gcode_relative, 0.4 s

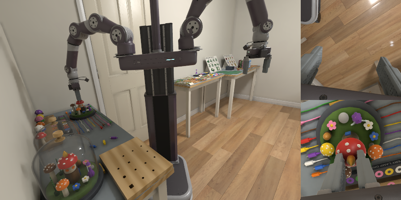R -60 -624 921, 0 0 -100, 79 62 0, 23. L 66 545 1058, 0 0 -100, 0 100 0, 94. Base. Camera 879 25 1199, -94 -10 -32, -8 99 -8

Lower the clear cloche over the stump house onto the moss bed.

T1 G91 G1 X0.1 Y0.0 Z5.9 A0.1 B-0.1 C0.0 S27.7
